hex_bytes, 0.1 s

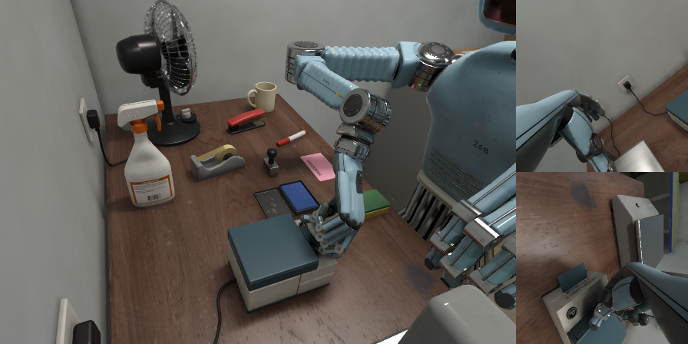R 129 461 405, -74 66 12, 32 50 -81, 13, tips 17 63 127, 16 115 127, 7 70 81, -9 63 72, -21 61 63. L 234 218 183, 0 100 0, 93 0 37, 108, tips 16 -23 126, 25 -155 127, 6 -155 127, -11 -156 122, -28 -156 103. Camera 572, 3 62 78, 100 -5 0

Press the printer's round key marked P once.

800800800800800800E40800800800800800800800800800800800800800800800800800800800800800000800800800800800800800800800800800800800800800
